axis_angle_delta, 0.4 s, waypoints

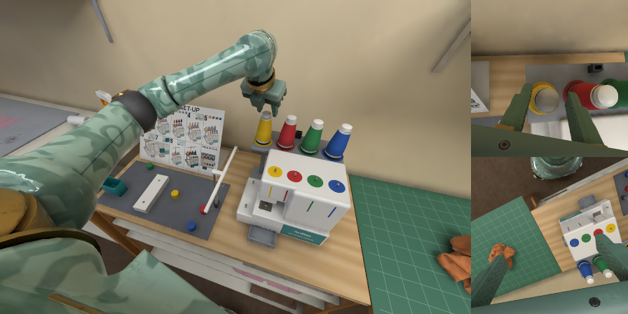R 323 -129 644, 0 0 -100, 0 100 0, 110. L 610 201 360, 50 -3 -86, -6 -100 1, 42. Base. Head 30 45. Camera 127 40 646, 62 35 -70, 50 -87 0

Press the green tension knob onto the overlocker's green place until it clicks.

right position: 0.0 0.0 0.0; rotation: 0.06 0.98 -0.19 0.3
left position: -2.8 4.0 0.6; rotation: 0.90 0.38 0.21 0.3
base: 0.0 0.0 0.0
